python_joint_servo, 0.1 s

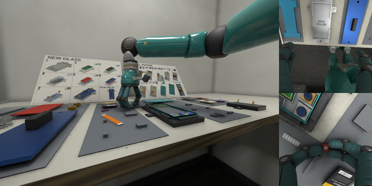R joints 111 59 -72 97 -86 91 117, 535 -137 1, 0 -1 -100, -59 81 -1, 11, tips 0 -15 129, 12 14 130, -12 13 131. L joints 138 86 -67 119 -53 107 -18, 367 217 214, 0 0 -100, 0 -100 0, 126, tips 0 75 145, 12 -74 147, -12 -74 147. Torso joints 366. Base. Camera 178 -33 92, 93 -36 -8, -36 -93 0
right.servo_j([1.945, 1.024, -1.260, 1.691, -1.496, 1.593, 2.049])
right.gripper.move(0.011)
right.move_thumb(0.000, -0.015, 0.129)
right.move_index(0.012, 0.014, 0.130)
right.move_middle(-0.012, 0.013, 0.131)
left.servo_j([2.413, 1.497, -1.167, 2.085, -0.922, 1.869, -0.313])
left.gripper.move(0.126)
left.move_thumb(0.000, 0.075, 0.145)
left.move_index(0.012, -0.074, 0.147)
left.move_middle(-0.012, -0.074, 0.147)
torso.move(0.366)
base.move(0.000, 0.000, 0.000)

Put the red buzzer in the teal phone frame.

right.gripper.move(0.005)
right.move_thumb(0.000, -0.012, 0.129)
right.move_index(0.012, 0.010, 0.130)
right.move_middle(-0.012, 0.010, 0.131)
